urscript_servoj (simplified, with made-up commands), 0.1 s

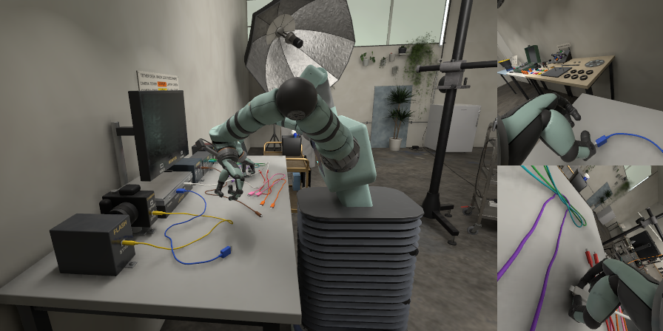R joints 118 56 -112 104 -97 114 -30, 436 -206 -1, -13 11 -98, -65 -76 0, 2, tips 12 26 91, 16 45 92, 6 38 52. L joints 150 80 -138 117 -133 136 -29, 441 410 142, 28 41 -87, 82 -57 0, 13, tips 14 -22 90, 14 -57 92, 5 -37 62. Torso joints 133. Base. Camera 306 1062 423, 10 -96 -27, -99 -10 -2
right: servoj([2.0595, 0.9693, -1.9550, 1.8215, -1.6939, 1.9916, -0.5188])
right: rq_move(247)
right: set_thumb([0.012, 0.026, 0.091])
right: set_index([0.016, 0.045, 0.092])
right: set_middle([0.006, 0.038, 0.052])
left: servoj([2.6208, 1.3995, -2.4020, 2.0503, -2.3139, 2.3805, -0.5081])
left: rq_move(215)
left: set_thumb([0.014, -0.022, 0.090])
left: set_index([0.014, -0.057, 0.092])
left: set_middle([0.005, -0.037, 0.062])
set_torso([0.133])
set_base([0.000, 0.000, 0.0000])

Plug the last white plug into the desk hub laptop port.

right: servoj([2.0569, 0.9688, -1.9555, 1.8197, -1.6946, 1.9891, -0.5195])
right: rq_move(255)
right: set_thumb([0.016, 0.045, 0.080])
right: set_index([0.019, 0.029, 0.080])
left: servoj([2.6213, 1.3986, -2.4018, 2.0496, -2.3135, 2.3810, -0.5087])
left: rq_move(214)
set_base([0.000, 0.000, 0.0001])
